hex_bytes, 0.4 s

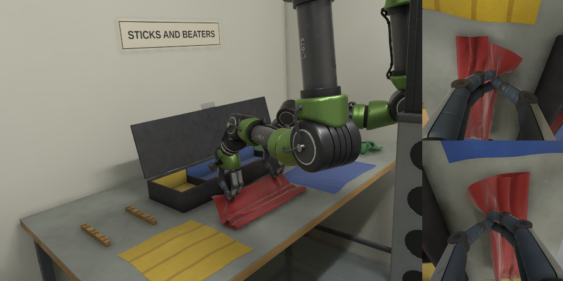R 197 420 1158, 0 100 0, 69 0 -73, 0, tips 0 -7 146, 12 2 147, -12 3 147. L 27 421 998, 0 100 0, -69 0 72, 0, tips 0 6 145, 12 -4 147, -12 -3 146. Base. Camera 1295, -2 24 97, 100 8 0

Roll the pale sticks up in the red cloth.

8048257FA800800800FFF8008008008008008008008008008077D9807800800800FF0800800800800800800800800800800800800
